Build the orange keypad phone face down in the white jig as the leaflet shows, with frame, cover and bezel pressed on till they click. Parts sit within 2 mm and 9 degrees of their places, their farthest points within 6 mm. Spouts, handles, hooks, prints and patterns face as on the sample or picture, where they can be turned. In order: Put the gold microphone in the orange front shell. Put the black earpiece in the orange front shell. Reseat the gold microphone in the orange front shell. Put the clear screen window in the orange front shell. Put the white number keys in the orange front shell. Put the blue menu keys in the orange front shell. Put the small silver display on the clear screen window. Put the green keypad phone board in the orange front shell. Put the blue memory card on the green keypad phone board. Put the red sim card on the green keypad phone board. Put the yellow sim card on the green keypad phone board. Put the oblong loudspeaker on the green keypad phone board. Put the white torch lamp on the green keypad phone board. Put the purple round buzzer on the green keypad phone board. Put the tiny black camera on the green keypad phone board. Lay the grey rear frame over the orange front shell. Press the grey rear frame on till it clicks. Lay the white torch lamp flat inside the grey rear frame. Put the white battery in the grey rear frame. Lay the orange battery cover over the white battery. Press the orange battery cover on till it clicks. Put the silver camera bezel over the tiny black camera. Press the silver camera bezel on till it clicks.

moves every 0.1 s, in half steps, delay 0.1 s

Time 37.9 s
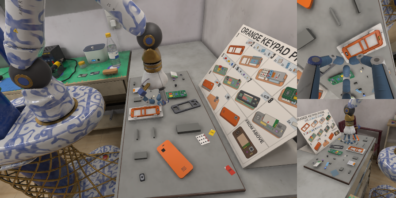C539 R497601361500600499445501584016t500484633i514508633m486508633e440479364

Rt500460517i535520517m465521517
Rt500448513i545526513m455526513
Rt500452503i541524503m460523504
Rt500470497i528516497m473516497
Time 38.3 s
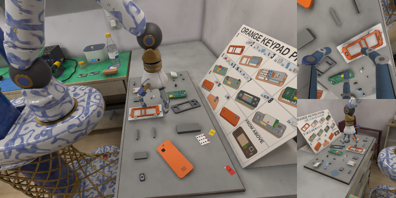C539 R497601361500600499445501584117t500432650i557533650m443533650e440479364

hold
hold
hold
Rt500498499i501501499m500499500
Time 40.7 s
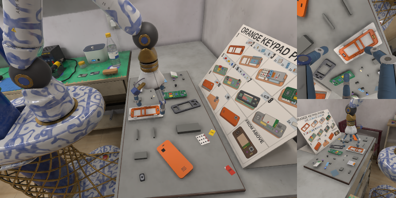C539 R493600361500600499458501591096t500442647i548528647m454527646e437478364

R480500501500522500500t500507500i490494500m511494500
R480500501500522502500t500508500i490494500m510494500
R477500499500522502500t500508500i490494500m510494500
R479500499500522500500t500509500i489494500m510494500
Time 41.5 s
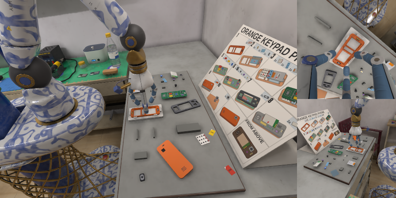C539 R484600361500600499491501600043t500465647i524514647m478513647e431475366

R479500499500522500500t500513500i489494500m511494500
R480500501500522500500t500513500i490494500m505497500
R480500501500522502500t500513500i495497500m505497500
R479504499500522502500t500504498i494496497m506496497
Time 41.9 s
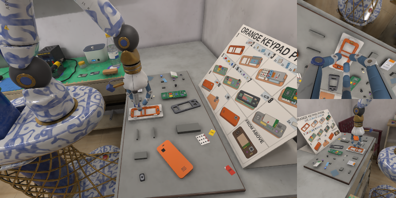C539 R479600361500600499509501600017t500481647i512507647m486508647e428474366

R479506499500522500500t500515492i479488486m523487486
R480508501500522500500t500504500i499499500m501499500
R482512500500520500500t500510496i490494494m509495494
R484514500500518500500t500512494i483492489m516493489
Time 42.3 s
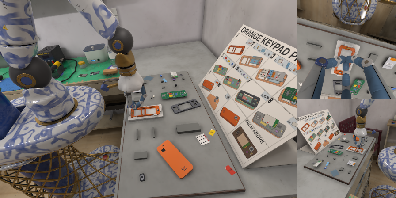C539 R475602361500600499525501597001t500489644i507503644m493503644e426473366

R485514499500514500500t500498502i504504502m496504502
R490514500500510500500t500497502i501502501m499502502
R494512499500508500500t500496503i505504503m495504503
R496508501t500499501
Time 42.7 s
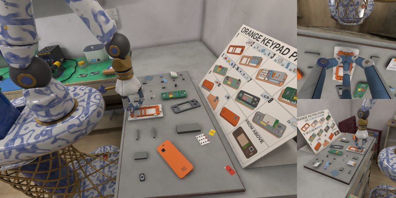C539 R472605361500600499534501594004t500488646i508504645m492504645e428474366

R498504500500502500500
Rm499501501
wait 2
R500502498
hold
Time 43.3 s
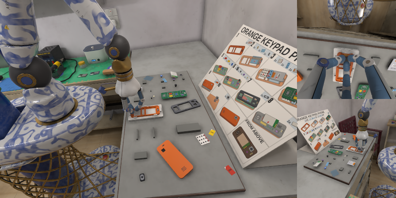C539 R472606361500600499534501594009t500488646i511506647m489506647e428474366

R500504500
R500506500
hold
R500502500
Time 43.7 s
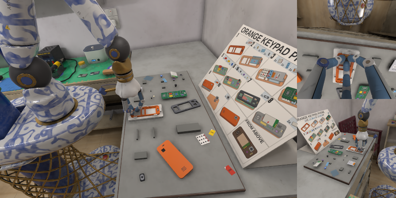C539 R472607361500600499534501594008t500488646i510506646m489506647e429474367

R500502500
hold
hold
Ri502500501
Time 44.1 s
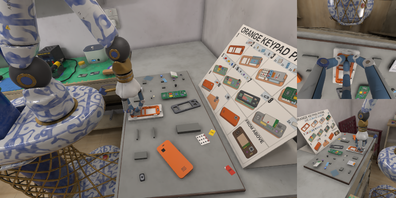C539 R472607361500600499534501594008t500488646i510506646m489506647e429474367

Rt500504501i497498501m504497500
hold
Rt500505500i496497500m505497500
Rt500501500i500499500m505497500
Rt500503498i496497498m503499498
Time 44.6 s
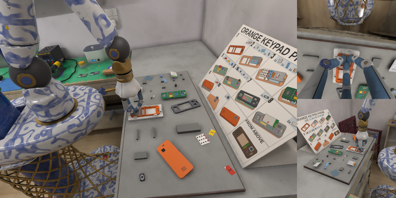C539 R472607361500600499534501594002t500491648i508505647m493504647e429474367

hold
hold
Ri497497498
hold
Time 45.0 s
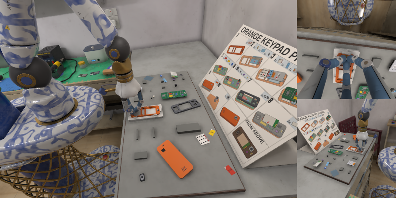C539 R472607361500600499534501594002t500490647i507505647m493503646e429474367

hold
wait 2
R500500500
hold
R500498500
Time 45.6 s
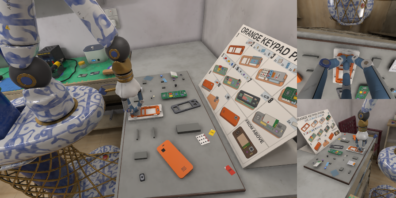C539 R472607361500600499534501594002t500491647i507505647m493504646e429474367

hold
R502496500
R502494500
R500494500
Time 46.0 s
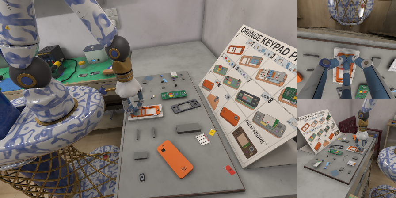C539 R472606361500600499534501594002t500491647i507506647m493504646e428474366

hold
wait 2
R500498500
R500496500
R500494498
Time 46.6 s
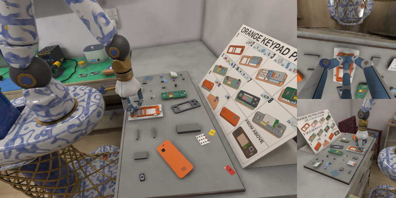C539 R472605361500600499534501594002t500491647i507506647m493504646e428474366

R500492498
R501488494
R501486487
R500486475
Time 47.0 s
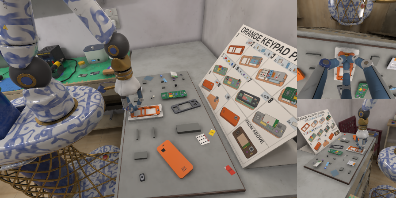C539 R472603360500600499534501594002t500491647i507506647m493504646e425473365

R502488463500498500500
R504494448
R505502435
R505510423500498500500
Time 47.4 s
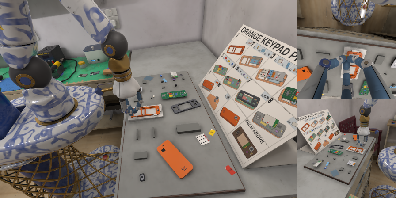C539 R473601350500600499534501594002t500491647i507506647m493504646e426473362

R505518415e534514480
R506520419500498500500
R504520429
R503516444
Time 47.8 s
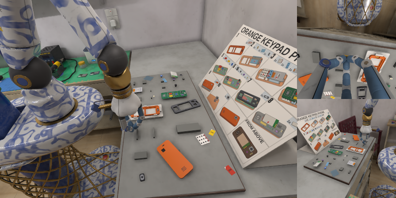C539 R473605333499600500532500595002t500491647i507506647m493504646e433476356

R503514458498498500500
R501512471
R500508484
R500504492
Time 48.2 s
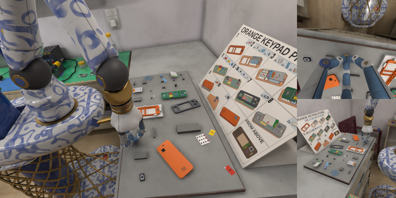C539 R474608324499600500531501595002t500491647i507506647m493504646e437478352

hold
hold
hold
R502500500
R502502500
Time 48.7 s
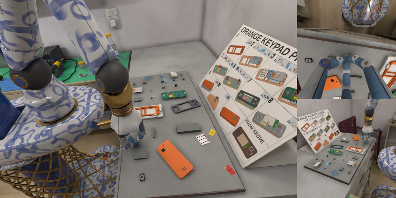C539 R474609323499600499531501595002t500491647i507506647m493504646e437478352

R500504500
R500504500
hold
R500500500
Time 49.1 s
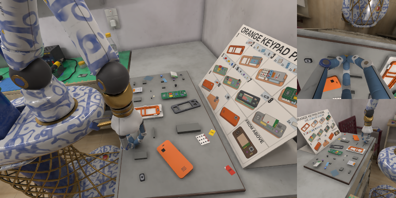C539 R474609323499600499531501595002t500491647i507506647m493504646e438479352

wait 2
Ri498497498m502499499
Rt500500499i501499499m499501500
Rt500497499i504501499m496503500
Rt500495500i505501500m495503500
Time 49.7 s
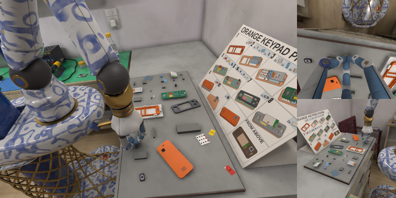C539 R474609323499600499531501595003t500490647i508505647m493504646e438479352

Ri504502500
hold
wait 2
R500498500
R500496500
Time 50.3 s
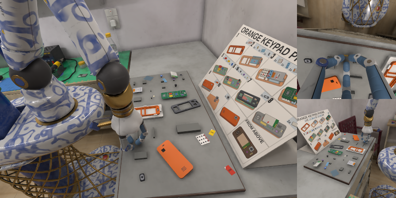C539 R474609323499600499531501595012t500486647i512507646m488507646e438479352

R500494500
R500492500
R500488500
R500484500
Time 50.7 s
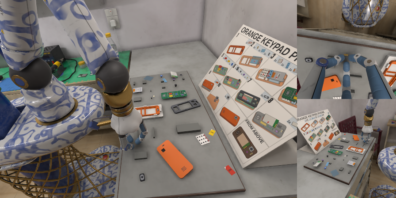C539 R474608323499600499531501595012t500486647i512507646m488507646e437478352

R500482500
R500480500
R500480500
R498482500
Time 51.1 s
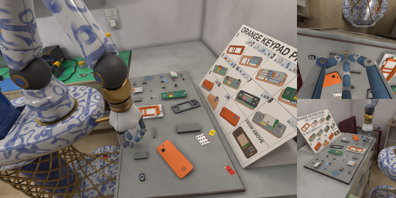C539 R474604323499600499531501595012t500486647i512507646m488507646e433476353

R500486498
R500490500
R500494500
hold
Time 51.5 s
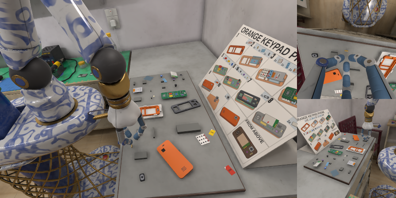C539 R474601323499600499531501595012t500486647i512507646m488507646e431475354

hold
hold
Rt500497501i503502502m497502502
Rt500481506i517510506m483510506
Rt500457506i538522506m462522506
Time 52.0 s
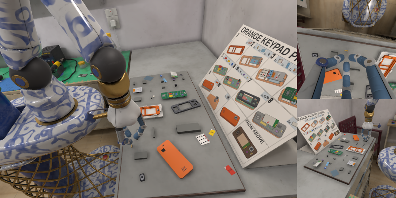C539 R474601323499600499531501595023t500480649i517510649m484509649e431475354

Rt500443500i550529500m449529500
Rt500454494i543525494m456525494
Rt500472493i526515493
Rt500489496
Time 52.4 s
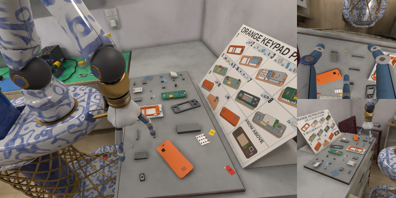C539 R474601323499600499531501595133t500425649i564537650m436537650e431475354

hold
Rt500498500
Rt500499500
hold
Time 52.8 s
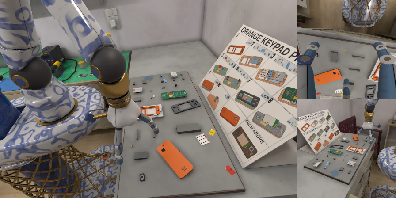C539 R474601323499600499531501595142t500417647i571541647m429541646e431475354

Rt500498499m501500500
Rt500503501i497498501m503499501
hold
Rm503498501
Rt500503501i497498501
Rt500503501m503498501
Rt500503501i497498501
Rt500503501i497499501m503498501
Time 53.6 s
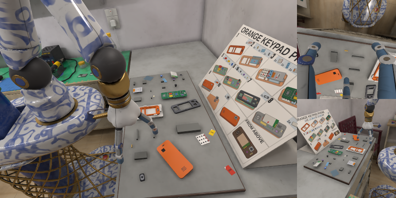C539 R474601323499600499531501595137t500423649i566538648m434538648e431475354

Rt500503501i497499501
Rt500503501i497498501m503498501
Rt500503501
Rt500503501i497498501m503499501
Rt500503501m503499501
Rt500498497i502501497m499500498
Rt500503496i498499497m503498497
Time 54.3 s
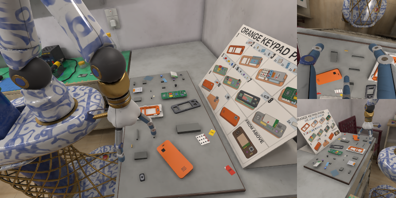C539 R474601323499600499531501595127t500428650i561535649m439536649e431475354

Rt500506497i496498498m504497498
Rt500510499i493496499m507496499
R498500500500502500500t500510499i491495499m509495499
Rt500508500i491495500m509495500
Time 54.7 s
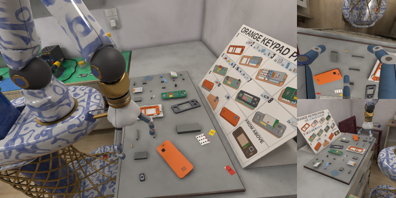C539 R474601323499600499532501595110t500437647i555532647m445531647e431475354

R498498500500502500500t500506500i490494500m510494500
Rt500505500i490494500m511494500
R498500499500502500500t500506500i490494500m510494500
Rt500507500i490494497m510494496
